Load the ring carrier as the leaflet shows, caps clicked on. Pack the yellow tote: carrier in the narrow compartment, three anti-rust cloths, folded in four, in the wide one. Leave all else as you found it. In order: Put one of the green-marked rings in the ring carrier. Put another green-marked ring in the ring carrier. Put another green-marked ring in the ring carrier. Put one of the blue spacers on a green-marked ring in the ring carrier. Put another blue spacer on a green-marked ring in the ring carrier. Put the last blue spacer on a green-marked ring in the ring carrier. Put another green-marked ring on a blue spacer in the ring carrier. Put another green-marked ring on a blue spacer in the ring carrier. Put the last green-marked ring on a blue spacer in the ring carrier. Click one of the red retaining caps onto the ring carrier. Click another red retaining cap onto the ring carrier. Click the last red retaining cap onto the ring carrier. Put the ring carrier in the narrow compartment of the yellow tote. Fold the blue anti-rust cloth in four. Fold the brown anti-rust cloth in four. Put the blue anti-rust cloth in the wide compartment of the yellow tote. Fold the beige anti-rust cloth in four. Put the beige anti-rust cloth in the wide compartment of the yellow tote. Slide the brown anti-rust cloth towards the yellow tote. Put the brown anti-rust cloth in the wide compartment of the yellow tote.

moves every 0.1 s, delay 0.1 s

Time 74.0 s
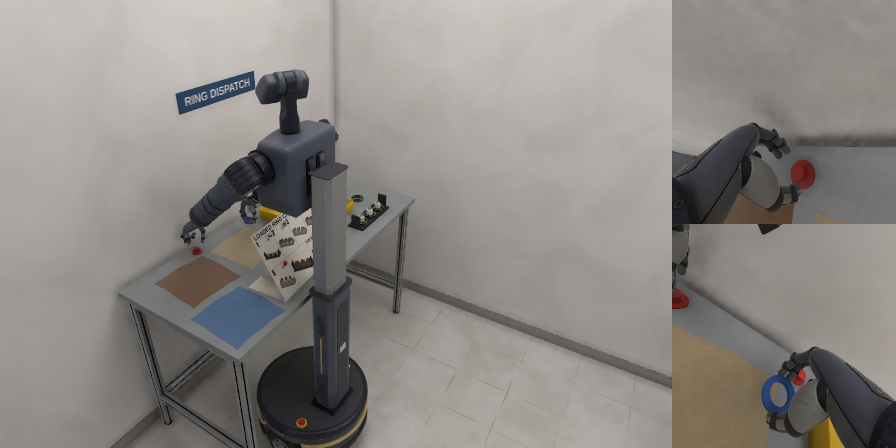C531 R396795746500600500422500562050t515513624i524578625m506579625r490542556l478541551e481712762 L339802706500600500600500503044t515483624i524424625m506423625r490460566l479461560e377724632

L500500500
hold
L500501500
L500504500
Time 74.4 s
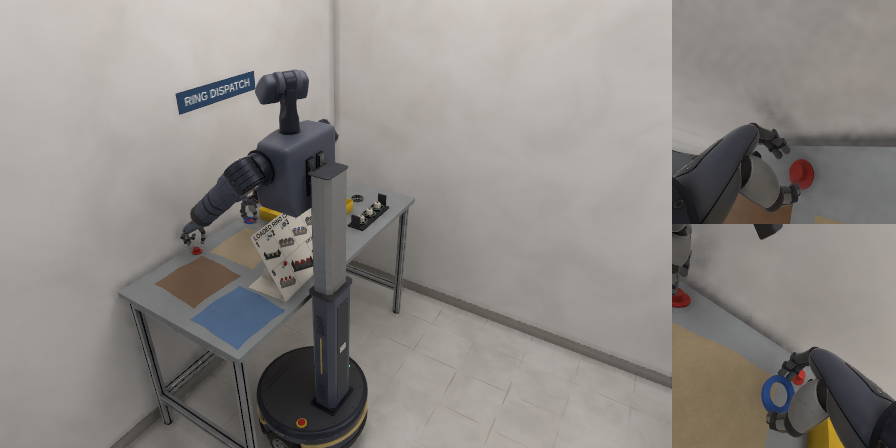C531 R396795746500600500421500562050t515513624i524578625m506579625r490542556l478541551e482711763 L339802706500600500600500503044t515483624i524424625m506423625r490460566l479461560e377724633

R500500500 L500509500
L499516500
L499520500
L500517501e507498512
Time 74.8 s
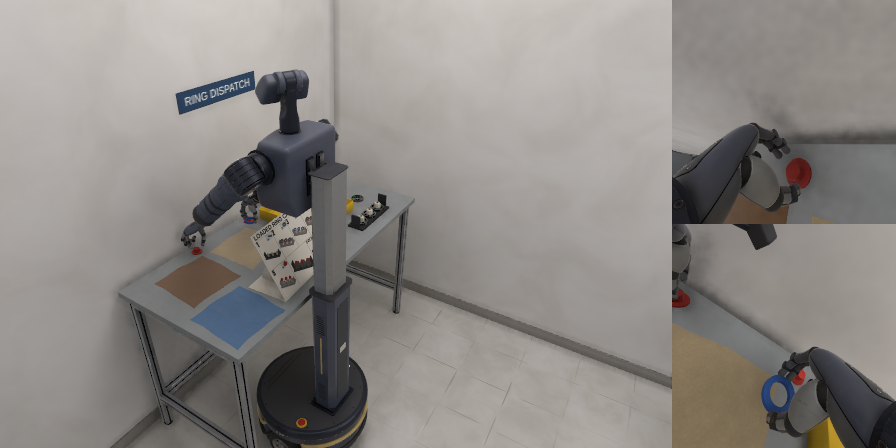C531 R396795746500600500421500562050t515513624i524578625m506579625r490542556l478541551e482711762 L338806706500600500600500503044t515483624i524424625m506423625r490460566l479461560e379725635

L500511501e504497510
L499505500e502498505
hold
hold
